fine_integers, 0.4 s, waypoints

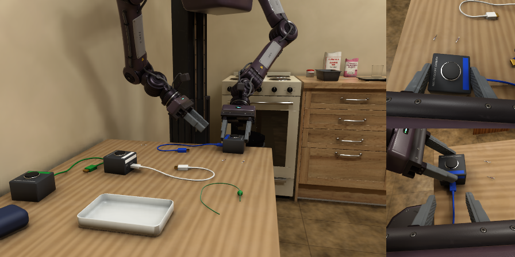R 158 -270 76, 70 31 -64, 41 -91 1, 50. L 257 -230 43, 29 -71 -64, -93 -38 0, 65. Base. Camera 741 -1051 306, -61 76 -24, 78 62 -1
15812,-27046,7629,-26404,-5682,-12354,5002,25671,-23039,4308,20611,-13828,9613,6464,0,0,0

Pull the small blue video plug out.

16276,-26951,7074,-26401,-5682,-12360,4502,25700,-23001,4273,20640,-13851,9537,5471,6,2,2
